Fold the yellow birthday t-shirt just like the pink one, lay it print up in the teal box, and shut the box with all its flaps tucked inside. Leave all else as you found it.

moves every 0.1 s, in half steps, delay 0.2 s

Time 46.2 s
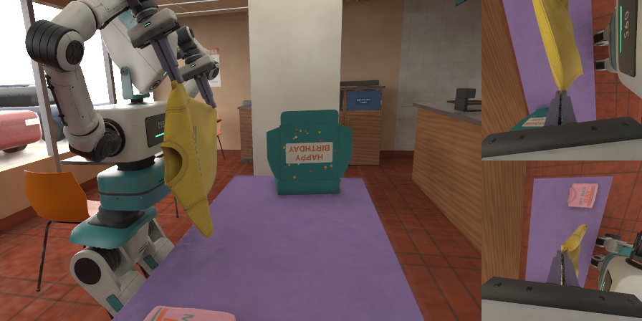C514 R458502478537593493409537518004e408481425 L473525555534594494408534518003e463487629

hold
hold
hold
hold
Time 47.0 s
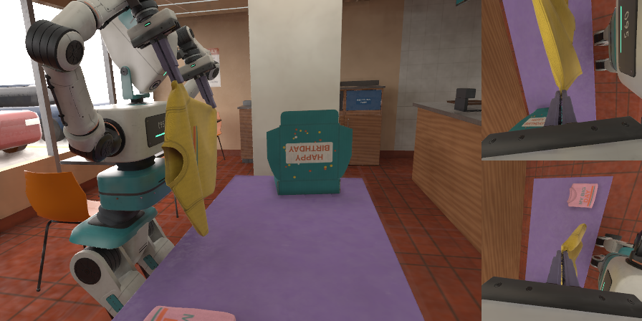C514 R458502478537593493409537518004e408481425 L473525555534594494408534518003e463487629

hold
hold
hold
hold
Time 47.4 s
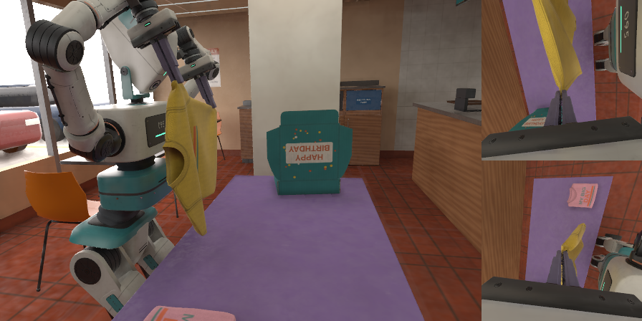C514 R458502478537593493409537518004e408481425 L473525555534594494408534518003e463487629

hold
hold
hold
hold
hold
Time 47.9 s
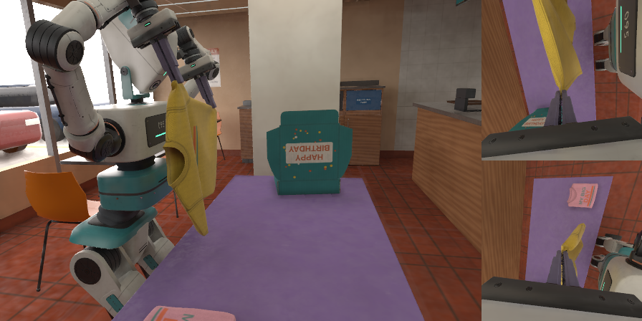C514 R458502478537593493409537518004e408481425 L473525555534594494408534518003e463487629

hold
hold
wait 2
R522534496 L522524496
R546568492501500502500e517522480 L543548491501500502500
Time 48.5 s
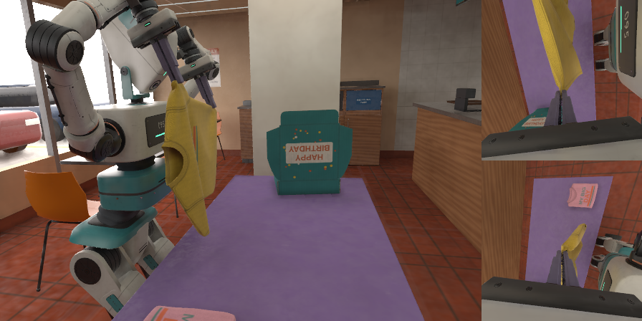C514 R458502478537593493409537518004e408481425 L473525555534594494408534518003e463487629

R562574490 L557556489
R563562487501500502500 L560554490
R561556488 L562552490500500500500
R563554487501500502500 L563554487499500502500
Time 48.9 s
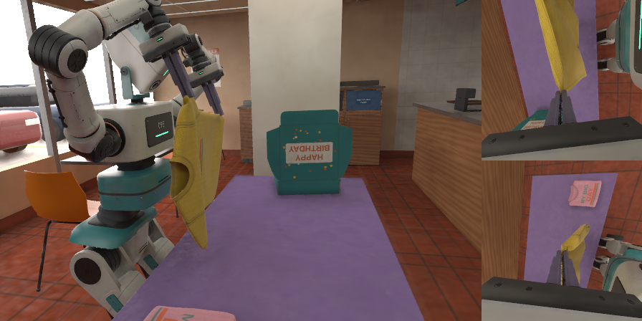C514 R467513476536593493409536518004e411485422 L481534553532594494407533518003e468491629

R565554487 L565554487e524526497
R565552489 L565554489500500500500
R564550489500500500500e530514501 L565552487
R565552487501500502500e530516503 L565552487500500500500
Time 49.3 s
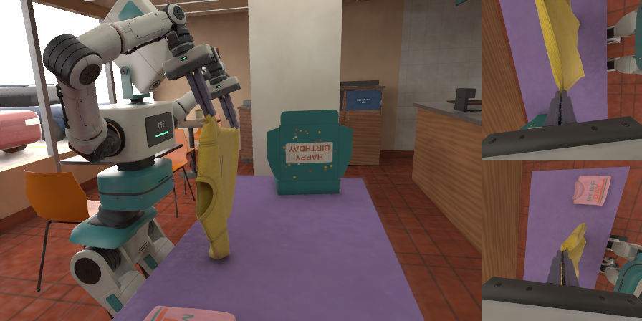C514 R481526473534594494408534518004e419490420 L495546550530595494407531518003e474498628

R567552486e535518504 L565552487501500502500
R567552486500500500500e535520504 L565552487
R567552488500500500500e535520506 L563552487
R565552489 L563552487498502501500
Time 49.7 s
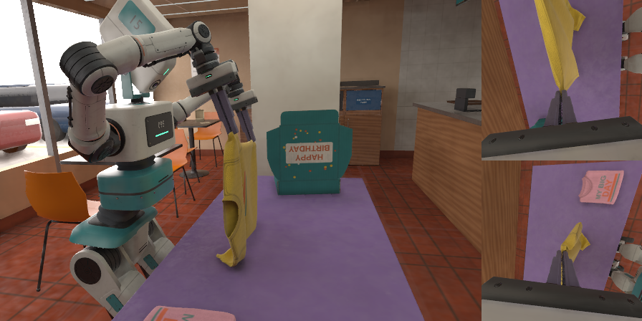C514 R496538470532594494407533518004e426493420 L510558548529596495406529518003e480504625

R565554487501500502500 L563552487
R565556487 L562554490500500500500
R563556487 L559556488501500502500
R564556489500500500500 L559556486
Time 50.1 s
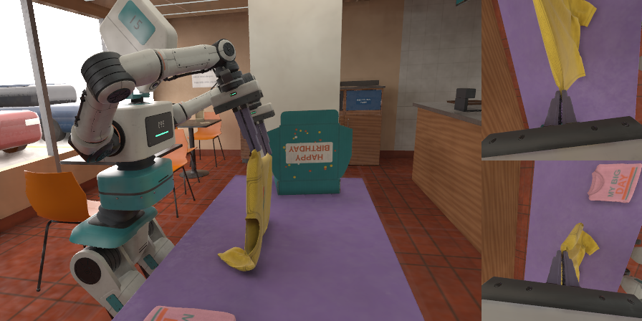C514 R513551467530595494407531518004e437500423 L526571544528596494406528519003e486513619

R562554490 L557554489500500500500
R557554489500500500500 L553554490
R551548489 L547548490500500500500
R547544490500500500500e527518519 L541542492
